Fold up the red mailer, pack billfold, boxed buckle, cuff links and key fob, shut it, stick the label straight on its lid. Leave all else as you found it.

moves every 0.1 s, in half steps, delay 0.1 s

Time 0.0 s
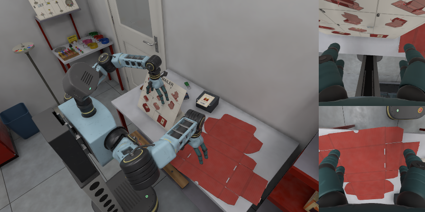C544 R517698376500600500433500574112t519434631i519566631m481566631r481434631e468627319 L479688467500600500567500426112t519566631i519434631m481434631r481566631e410645499

R497498501 L497498501
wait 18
R496494498 L496496500
R496482498e502484501 L496484500e500486500
R496466498e502466501 L496466498e500468500
R497448501e502450501 L496448498e501450498
R496436500e502446501 L498436499e502442496
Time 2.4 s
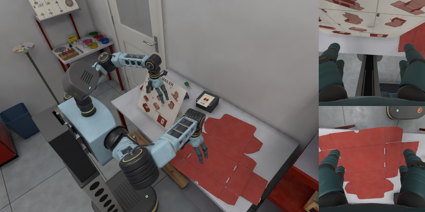C544 R517695375500600500433500574112t519434631i519566631m481566631r481434631e468622319 L479685467500600500567500426112t519566631i519434631m481434631r481566631e410641499

R497434501e500444500 L497434501e502442496
R497438501e502446501 L497440501e501444498
R497444501e502446501 L496444500e501446498
R496446500e502448501 L497446501e501448498
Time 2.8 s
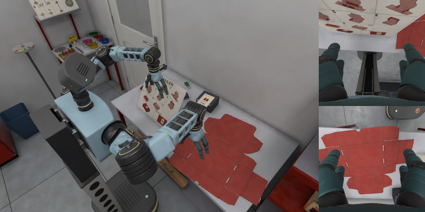C544 R517684376500600500433500574112t519434631i519566631m481566631r481434631e468613319 L479674467500600500567500426112t519566631i519434631m481434631r481566631e410631499

R496446500e502448501 L497446501e501450498
R496448498e502448501 L496448500e502450501
R498452499e504448500 L496452500e502450501
R497462501e506450501 L496462500e501454503
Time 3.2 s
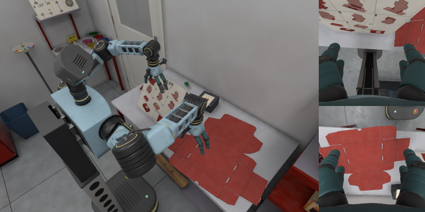C544 R517675375500600500433500574112t519434631i519566631m481566631r481434631e468604319 L479665467500600500567500426112t519566631i519434631m481434631r481566631e410622499

R497476501e506466501 L497476501
hold
hold
hold
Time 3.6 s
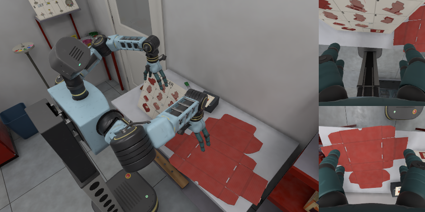C544 R517672376500600500433500574112t519434631i519566631m481566631r481434631e468600319 L479662467500600500567500426112t519566631i519434631m481434631r481566631e410618499

L496498498
hold
hold
hold
R504498500503502499500
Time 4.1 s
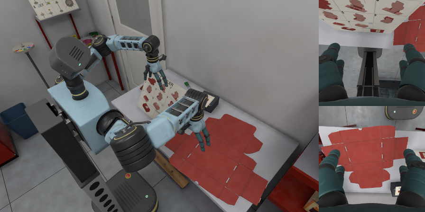C544 R517672376500600500433500574112t519434631i519566631m481566631r481434631e468600319 L479662467500600500567500426112t519566631i519434631m481434631r481566631e410618499

R517502502509504500500e514524485
R533506501517508502500e526546475
R551514500523510502500e539572466
R567524504529512505500e552592465
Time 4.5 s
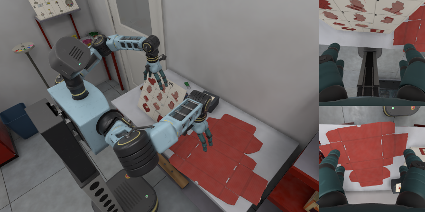C544 R522673376499600508435493576112t519434631i519566631m481566631r481434631e472606316 L479662467500600500567500426112t519566631i519434631m481434631r481566631e410618499

R577542511530514506500e565612472
R582560524531512510500e578628487
R581580544530510512500e586640506
R577596566523506516500e595644533
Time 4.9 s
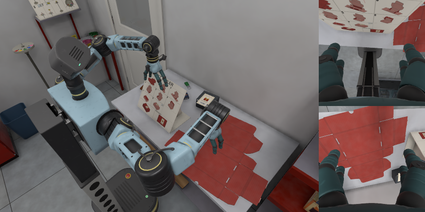C544 R536681379494596526442475578112t519434631i519566631m481566631r481434631e484626312 L479662467500600500567500426112t519566631i519434631m481434631r481566631e410618499

R566606592517500515500
R552608617508494515500e600624591
R537604638501488512500e594604617
R523590649495484506500e584584634
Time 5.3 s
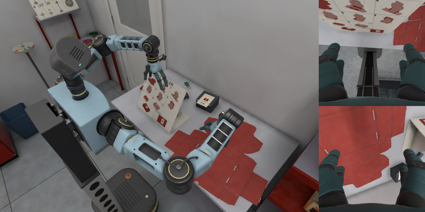C544 R546699397483593533444463574112t519434631i519566631m481566631r481434631e500648325 L479662467500600500567500426112t519566631i519434631m481434631r481566631e410618499

R510572652488480501500e569556641
R501552643485478495500e556534641
R497534630483480489500e540516628
R496520609484482488500e528506616
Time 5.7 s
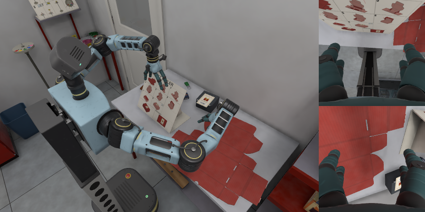C544 R548710420479595523435468569112t519434631i519566631m481566631r481434631e510656348 L479662467500600500567500426112t519566631i519434631m481434631r481566631e410618499

R495510584486486487500e518496591
R496502558490490488500
R497498534495494493500
hold
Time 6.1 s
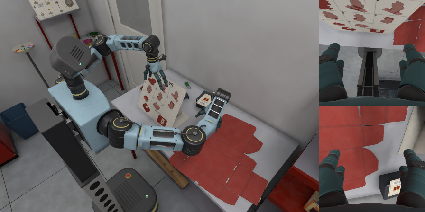C544 R548712432483597516429477566112t519434631i519566631m481566631r481434631e513655361 L479662467500600500567500426112t519566631i519434631m481434631r481566631e410618499

hold
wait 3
R496498500
R494496499
hold
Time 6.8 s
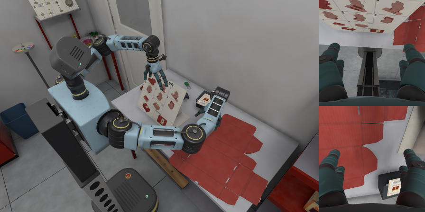C544 R548712433483597515428477566112t519434631i519566631m481566631r481434631e513655361 L479662467500600500567500426112t519566631i519434631m481434631r481566631e410618499

hold
R496498500
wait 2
B500498500
B500492500
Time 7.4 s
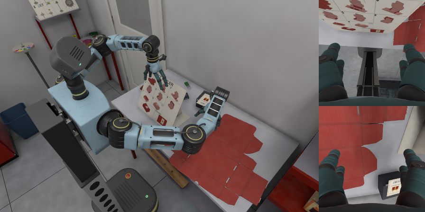C544 R548712433483597515428477566112t519434631i519566631m481566631r481434631e513655361 L479662467500600500567500426112t519566631i519434631m481434631r481566631e411618499

B499483500
B498473501
B498463501
B498455501
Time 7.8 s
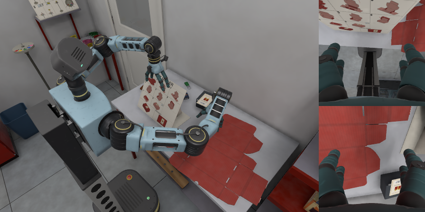C544 R552711427483597515428477566112t519434631i519566631m481566631r481434631e519655353 L483662461500600500567500426112t519566631i519434631m481434631r481566631e417618491

B497449501
B497444501
B497441502
B497440502
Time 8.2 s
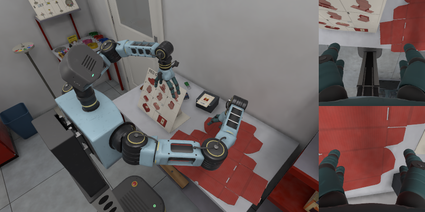C544 R566711410483597515428477566112t519434631i519566631m481566631r481434631e534655336 L498662444500600500568500426112t519566631i519434631m481434631r481566631e431618474

B497440501
B497442501
B497446501
B498451501
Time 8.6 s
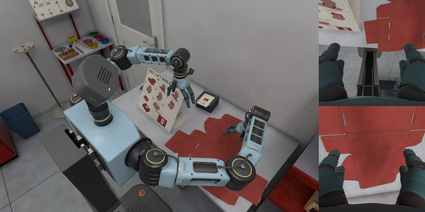C544 R582712392483597515428477565112t519434631i519566631m481566631r481434631e549655318 L513662425500600500568500427112t519566631i519434631m481434631r481566631e446618455

B498458501
B498467501
B499476501
B499486500
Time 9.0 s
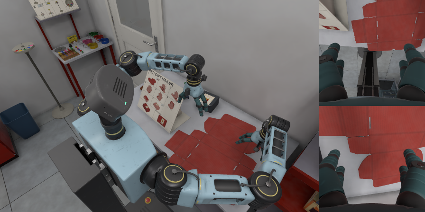C544 R593712379483597515428477565112t519434631i519566631m481566631r481434631e559655307 L524662413500600500568500427112t519566631i519434631m481434631r481566631e455618444

hold
hold
hold
hold
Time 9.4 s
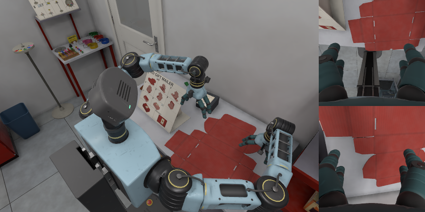C544 R593711378483597515428477565112t519434631i519566631m481566631r481434631e560655306 L524661412500600500568500427112t519566631i519434631m481434631r481566631e456618443

hold
hold
hold
hold
